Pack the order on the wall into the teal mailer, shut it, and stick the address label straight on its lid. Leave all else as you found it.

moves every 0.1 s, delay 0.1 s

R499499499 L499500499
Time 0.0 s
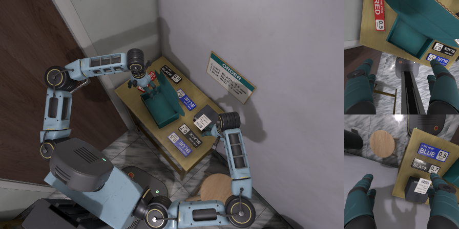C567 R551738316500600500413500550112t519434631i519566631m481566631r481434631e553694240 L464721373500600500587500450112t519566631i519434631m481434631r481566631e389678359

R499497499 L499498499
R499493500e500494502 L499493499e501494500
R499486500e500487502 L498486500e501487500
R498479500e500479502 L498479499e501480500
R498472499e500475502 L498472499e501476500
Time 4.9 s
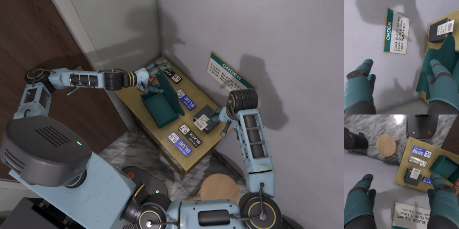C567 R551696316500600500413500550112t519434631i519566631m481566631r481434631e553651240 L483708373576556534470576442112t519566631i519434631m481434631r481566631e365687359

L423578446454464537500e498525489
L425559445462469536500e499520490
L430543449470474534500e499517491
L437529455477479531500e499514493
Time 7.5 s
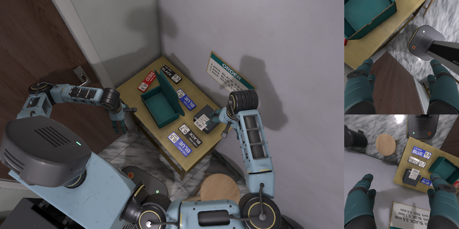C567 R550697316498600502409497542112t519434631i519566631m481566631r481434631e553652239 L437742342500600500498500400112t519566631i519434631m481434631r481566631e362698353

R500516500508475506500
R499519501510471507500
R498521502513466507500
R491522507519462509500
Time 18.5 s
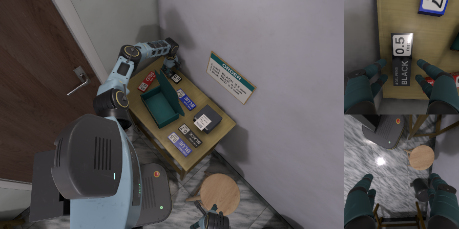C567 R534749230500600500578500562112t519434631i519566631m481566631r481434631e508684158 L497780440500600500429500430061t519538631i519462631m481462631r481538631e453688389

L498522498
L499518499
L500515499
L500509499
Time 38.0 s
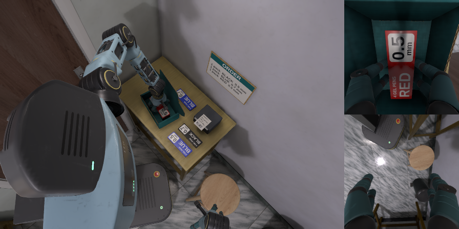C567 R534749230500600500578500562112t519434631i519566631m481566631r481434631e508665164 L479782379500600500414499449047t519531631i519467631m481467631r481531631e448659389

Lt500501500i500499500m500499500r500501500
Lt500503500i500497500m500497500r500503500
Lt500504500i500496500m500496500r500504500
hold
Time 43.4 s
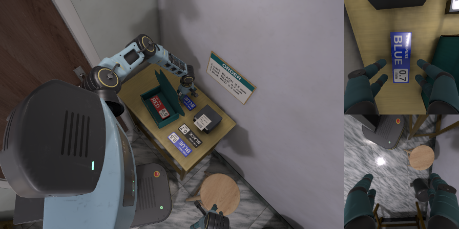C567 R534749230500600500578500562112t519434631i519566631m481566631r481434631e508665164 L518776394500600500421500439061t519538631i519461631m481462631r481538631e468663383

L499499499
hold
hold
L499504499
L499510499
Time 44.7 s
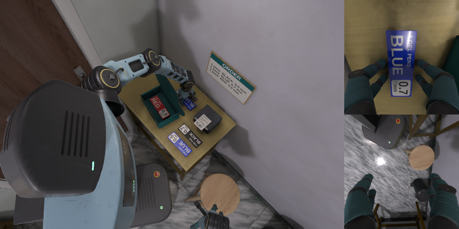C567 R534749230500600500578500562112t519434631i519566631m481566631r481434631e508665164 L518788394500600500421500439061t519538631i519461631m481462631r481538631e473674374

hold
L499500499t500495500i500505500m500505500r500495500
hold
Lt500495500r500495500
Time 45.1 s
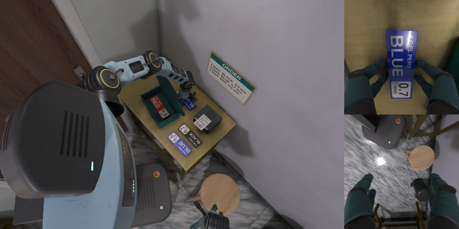C567 R534749229500600500578500562112t519434631i519566631m481566631r481434631e508665164 L518788394500600500421500439056t519535631i519463631m481464631r481536631e473675373

Lt500495500i500505500m500505500r500495500
Lt500495500i500505500m500505500r500495500
Lt500495500i500505500m500505500r500495500
Lt500501500i500501500m500499500r500495500
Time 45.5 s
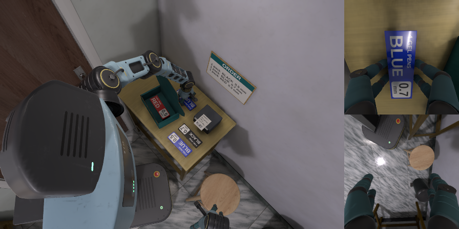C567 R534749229500600500578500562112t519434631i519566631m481566631r481434631e508665164 L518788394500600500421500439049t519531631i519466631m481467631r481532631e473675373

Lt500497499i500505499m500505499r500495499
Lt500494499i500510499m500510499r500491499
Li500509499r500492499
Li500509499
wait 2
L499493500
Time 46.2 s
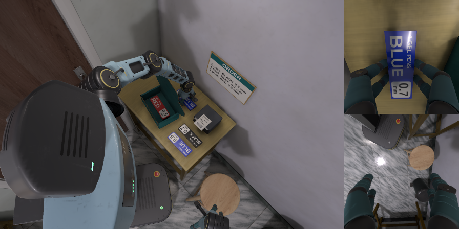C567 R534749229500600500578500562112t519434631i519566631m481566631r481434631e508665164 L518788394500600500421500439048t519530631i519467631m481467631r481531631e473675373

L499484500
L499469500500501500500
L499456500
L498443500500502500500e480456532
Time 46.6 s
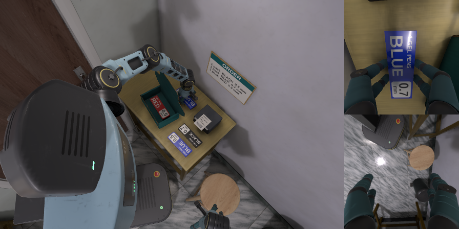C567 R534749230500600500578500562112t519434631i519566631m481566631r481434631e508665164 L518781394500600501420500440048t519531631i519467631m481468631r481531631e470668380

L498434500500502500500e476453530
L498429500499503500500
L498428499499503500500
L497428499
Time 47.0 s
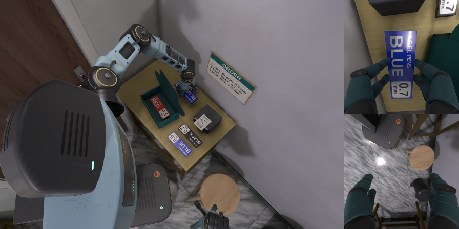C567 R534749230500600500578500562112t519434631i519566631m481566631r481434631e508665164 L518759394500600501419501442048t519531631i519467631m481468631r481531631e461652389

L496428498500502501500
L493428497500502501500
L490429495500503501500
L483431492
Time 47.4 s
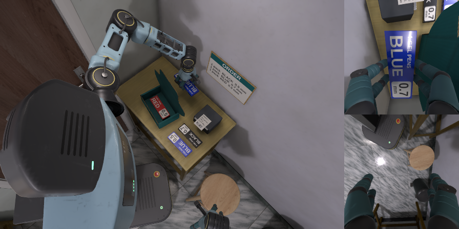C567 R534749230500600500578500562112t519434631i519566631m481566631r481434631e508665164 L516735393500600501417501444048t519531631i519467631m481468631r481531631e449642393

L476435488499503500500
L465444482499503501500
L455454476
L446470471500502501500e448482489
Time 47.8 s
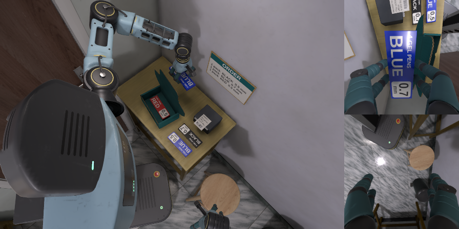C567 R534749230500600500578500562112t519434631i519566631m481566631r481434631e508665164 L507716389500600501415500447048t519531631i519467631m481468631r481531631e435634393

L442485468e447485485
L440505467
L443520468499501501500
L450537473
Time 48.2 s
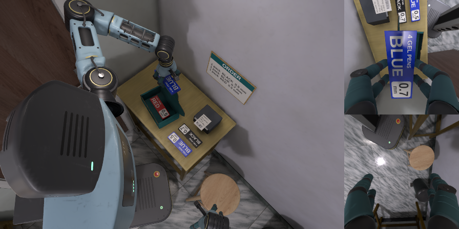C567 R534749229500600500578500562112t519434631i519566631m481566631r481434631e508665164 L488715379500600501415501448048t519531631i519467631m481468631r481531631e418629388

L459549479499502501500
L469558486
L478564492
L487567498
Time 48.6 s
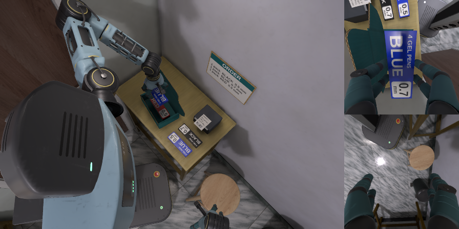C567 R534749229500600500578500562112t519434631i519566631m481566631r481434631e508665164 L476733373500600501414500449047t519531631i519467631m481468631r481531631e420629388

L494568503
L501566507
R499500499 L506561510
L509549510
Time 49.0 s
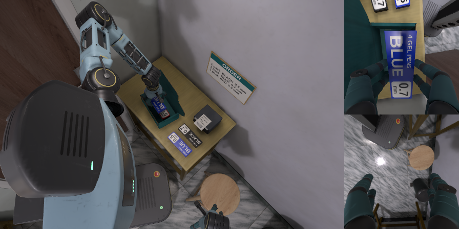C567 R534749230500600500578500562112t519434631i519566631m481566631r481434631e508665164 L476756376499600500414499449047t519531631i519467631m481468631r481531631e435639393

L508535508
L505519504
hold
hold
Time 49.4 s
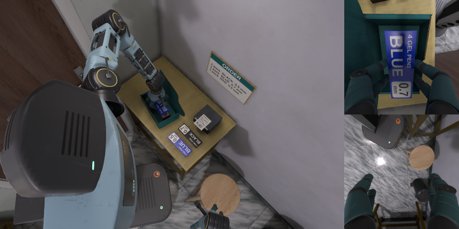C567 R534749230500600500578500562112t519434631i519566631m481566631r481434631e508665164 L478765378499600500414499449047t519531631i519467631m481468631r481531631e442645393

hold
hold
hold
L501505501
L502512502500500499500e513507499
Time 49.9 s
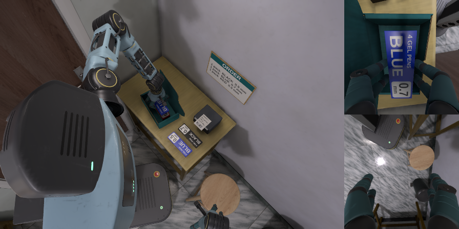C567 R534749230500600500578500562112t519434631i519566631m481566631r481434631e508665164 L478765378499600500414500449047t519531631i519467631m481468631r481531631e442645393

L503522502
L503529502
L502530501
L501526500
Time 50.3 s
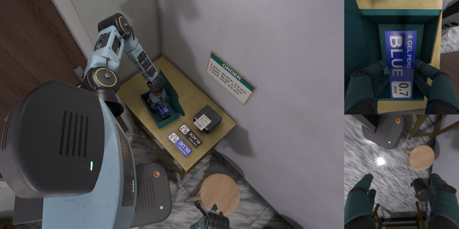C567 R534749229500600500578500562112t519434631i519566631m481566631r481434631e508665164 L479773379500600500414500449047t519531631i519467631m481468631r481531631e449650392

L500519499
L499514499t500496500i500506500m500506499r500494499
L498508499t500499500i500502500m500502500r500498500
L499504500t500501500i500499500m500499500r500501500
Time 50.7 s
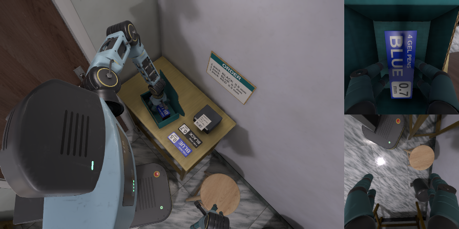C567 R534749230500600500578500562112t519434631i519566631m481566631r481434631e508665164 L480779379500600500414500449048t519531631i519467631m481468631r481531631e453654390

Lt500503500i500497500m500497500r500503500
Lt500504500i500496500m500496500r500504500
hold
Lt500503500i500499500m500498500r500503500
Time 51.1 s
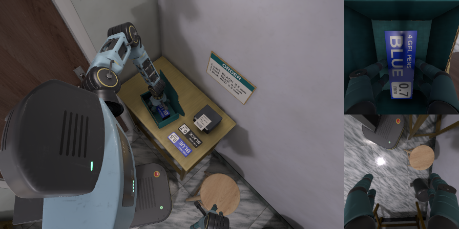C567 R534749229500600500578500562112t519434631i519566631m481566631r481434631e508665164 L480780379500600500414500449054t519534631i519464631m481465631r481535631e453654390

hold
Lr500501500
L499499499
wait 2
L499491499
L499481499
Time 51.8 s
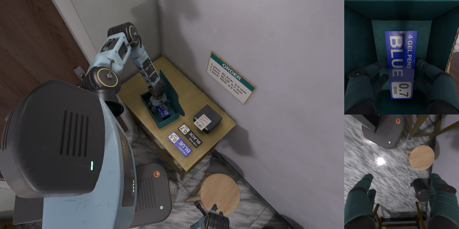C567 R534749230500600500578500562112t519434631i519566631m481566631r481434631e508665164 L480780379500600500414500449057t519536631i519463631m481463631r481536631e452654390

L496465497
L493454496
L490455494
L491463494
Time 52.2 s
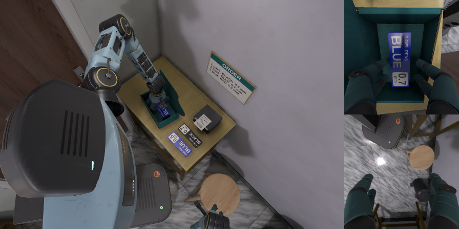C567 R534749230500600500578500562112t519434631i519566631m481566631r481434631e508665164 L478767378500600500414501449057t519536631i519463631m481463631r481536631e443645393

L494478496
hold
L499497499
hold
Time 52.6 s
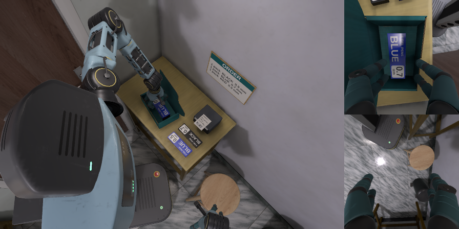C567 R534749229500600500578500562112t519434631i519566631m481566631r481434631e508665164 L477762377500600500414500449057t519536631i519463631m481463631r481536631e439642393

hold
hold
hold
L500499498 B500500501
L502499498 B500501503
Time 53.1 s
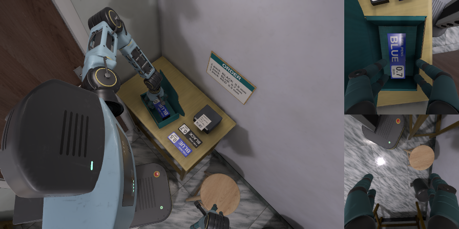C567 R534749230500600500578500562112t519434631i519566631m481566631r481434631e508665164 L477762377500600500414500449057t519536631i519463631m481463631r481536631e439642393

L504500497500501500500 B499501504
L505500497 B499501505
L506500496500502500500 B499501507
L508499495500502500500 B499502508
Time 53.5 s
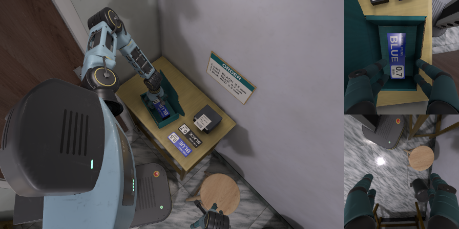C567 R534749231500600500578500563112t519434631i519566631m481566631r481434631e509665165 L477762377500600500414500449057t519536631i519463631m481463631r481536631e438643393

L511499494500503500500 B499503509
L512499493 B499503510
L513500493500503500500 B498503512
L514500492500503499500 B498503514
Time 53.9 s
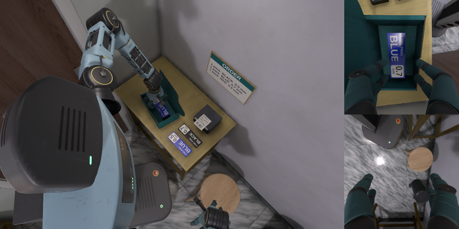C567 R534749235500600500576500565112t519434631i519566631m481566631r481434631e511665168 L476762377500600500414500449057t519536631i519463631m481463631r481536631e436644394

L516499491500504499500 B498503515
L517499490500504499500 B498503515
L519499489500504500500 B497504516
L520500489500504500500 B497504517
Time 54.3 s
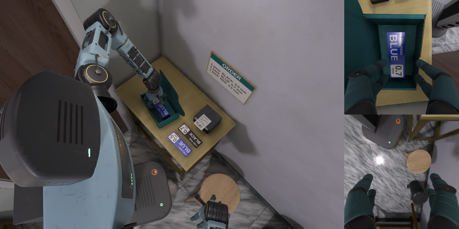C567 R534749240500600500573500568112t519434631i519566631m481566631r481434631e514665173 L476762377500600500414500449057t519536631i519463631m481463631r481536631e433646395

L521500489500504500500e521506500 B497504519
L522500489500505500500e521506500 B498504520
L524499487500505500500 B497505521
L524499486500506500500 B497505521
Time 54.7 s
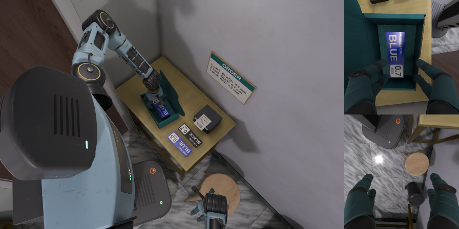C567 R534749247500600500569500572112t519434631i519566631m481566631r481434631e517665179 L476762377500600500414500448057t519536631i519463631m481463631r481536631e430648397

L525499486500505500500 B497505522
L525499486500506500500 B497505523
L527499486500506500500 B497506523
L528499485500506499500 B496506524
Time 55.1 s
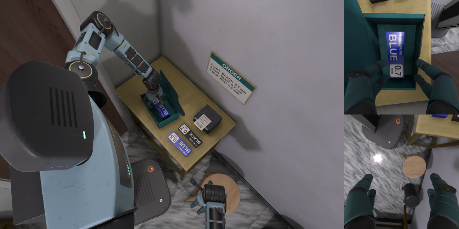C567 R533749255500600500564500577112t519434631i519566631m481566631r481434631e521665186 L475762378500600500414500448057t519536631i519463631m481463631r481536631e427651397

L529499485500506499500 B496506524
L529500484500506500500 B496506525
L529499483500506500500 B497506525
L530500484500506500500 B497506526
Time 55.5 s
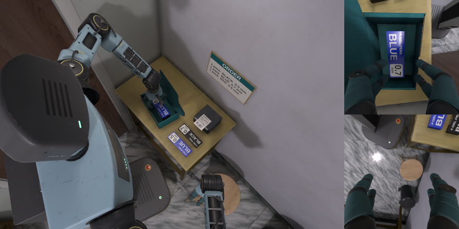C567 R532749264500600500559500581112t519434631i519566631m481566631r481434631e524665194 L475762378500600500414500448057t519536631i519463631m481463631r481536631e424654398

L530499483500506499500 B496506526
L531499484500507500500e529505495 B496506526
L530499483500507499500 B496506526
L530499484500507500500 B497506526
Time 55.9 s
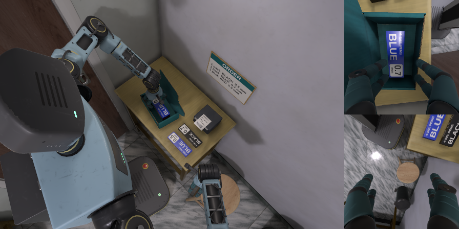C567 R530749273500600500553500585112t519434631i519566631m481566631r481434631e527665203 L475762378500600500414500448057t519536631i519463631m481463631r481536631e421656397

L530499484500506500500 B496506527
L531499484500506500500 B496506526
L530500484500506499500 B496506526
L529500483500507499500 B497506525
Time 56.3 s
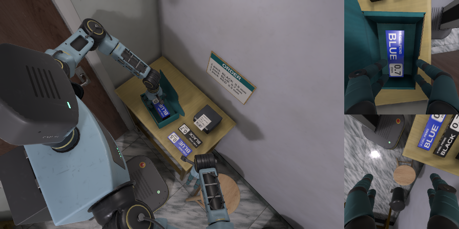C567 R527749282500600500546500589112t519434631i519566631m481566631r481434631e530665212 L475762378500600500415500448057t519536631i519463631m481463631r481536631e418659396

L529500484500507499500 B497506525
L529499484500506500500 B496506525
L529499485500506500500e529504490 B496505525
L527499485501506500500 B496505524
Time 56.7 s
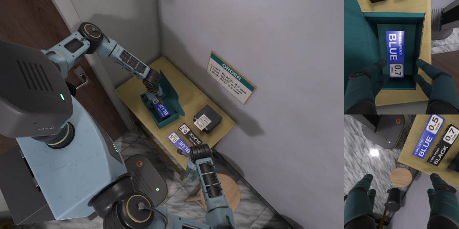C567 R523749290500600500539500592112t519434631i519566631m481566631r481434631e531665221 L475762378500600499415500448057t519536631i519463631m481463631r481536631e415661393

L527499485501506499500 B497505523
L527499485500505499500 B497506522
L526499487500505499500 B497505521
L524499488500505500500 B497505521
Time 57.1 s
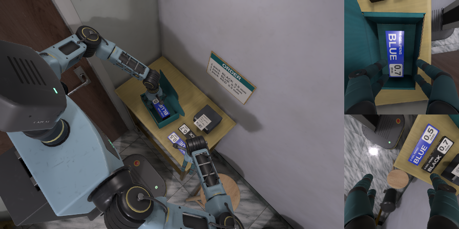C567 R520749298500600500533500594112t519434631i519566631m481566631r481434631e532665229 L475762378500600500415500448057t519536631i519463631m481463631r481536631e414662390

L522499488500505500500 B497504520
L522499487500505500500 B498504519
L521499488500505499500 B498504518
L520500489500504499500 B498504517
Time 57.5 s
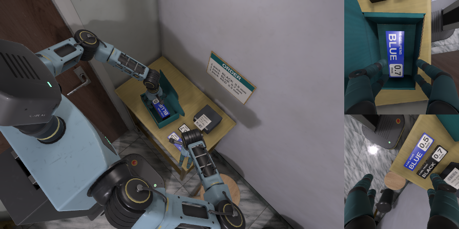C567 R516749304500600500528500596112t519434631i519566631m481566631r481434631e533665236 L475762378500600500414500448057t519536631i519463631m481463631r481536631e412664387

L518500491500504500500 B497504516
L517499491500504500500 B498504515
L515499491 B498504514
L514499492500503499500 B498503512
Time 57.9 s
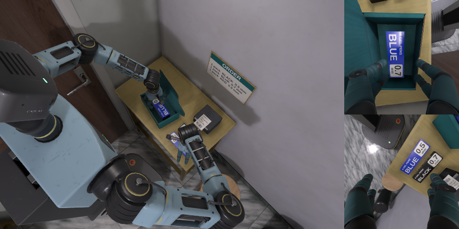C567 R513749309500600500523500597112t519434631i519566631m481566631r481434631e533665241 L475762378500600500414500448057t519536631i519463631m481463631r481536631e411665384

L513500493500503499500e515500493 B498502511
L512499493 B499502510
L510499494501502500500 B499502509
L508499495501502500500 B499502507
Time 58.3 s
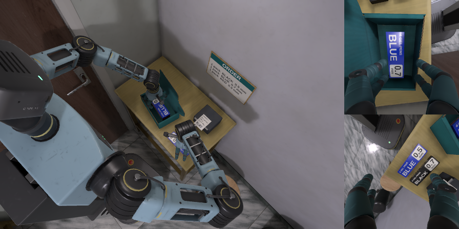C567 R511749312500600500520500598112t519434631i519566631m481566631r481434631e533665245 L476762377500600500415500448057t519536631i519463631m481463631r481536631e411665382

L506499496 B499501506
L504499497500502500500 B499501504
L503499497 B500501503
hold
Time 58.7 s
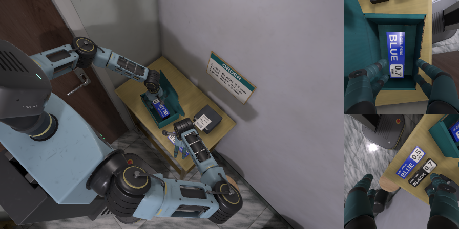C567 R509749314500600500519500598112t519434631i519566631m481566631r481434631e532665247 L476762377500600500414500449057t519536631i519463631m481463631r481536631e411666381

hold
L500500500
hold
hold
